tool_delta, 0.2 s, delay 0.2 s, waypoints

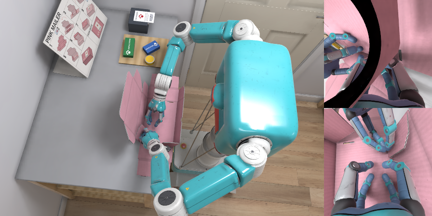R 18 1241 488, -19 74 -65, -54 47 69, 31, tips 0 -22 123, 22 0 123, 0 23 123, -22 0 123. L -16 1237 431, -27 69 66, 28 72 -63, 1, tips 0 7 123, 8 0 124, 0 -7 123, -7 0 124. Base. Camera 2115, 4 91 41, 100 -5 0

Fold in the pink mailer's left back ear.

R493506508499499501509t500500500i501500500m500509503r479500504 L498499503500499500499t500497498i495500497m500505498r507500496 B500500500
